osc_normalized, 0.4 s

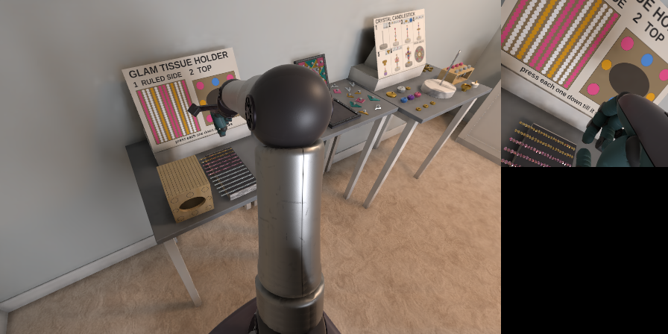R 631 -164 188, 6 -1 -100, 99 -16 6, 0, tips 17 36 106, 18 58 107, 6 43 74, -10 40 66, -22 39 60. Base. Camera 11 109 695, 59 -38 -71, -54 -84 0

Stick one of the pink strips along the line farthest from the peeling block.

[-0.003, -0.002, -0.226, 0.000, 0.000, 0.000, 1.00, 0.000, 0.000, 0.000, 0.000, 0.000, 0.000, 0.000, 0.000, 0.000, 0.000, 0.000, 0.000, 0.000, 0.000, 0.000, 0.000, 0.000, 0.000]
